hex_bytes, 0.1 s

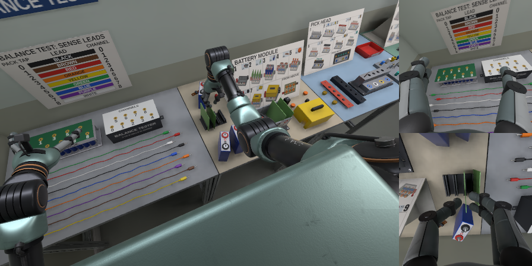R 60 633 545, -1 100 0, -92 -1 -39, 13, tips 0 -16 146, 12 14 146, -12 14 147. L -445 452 262, -40 37 84, 91 25 32, 126, tips 0 75 145, 12 -74 147, -12 -74 147. Base. Camera 801, 0 86 51, 100 0 0

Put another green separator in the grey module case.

8027F6844800800800E5F800800800800800800800800800800800800800800800000800800800800800800800800800800800800
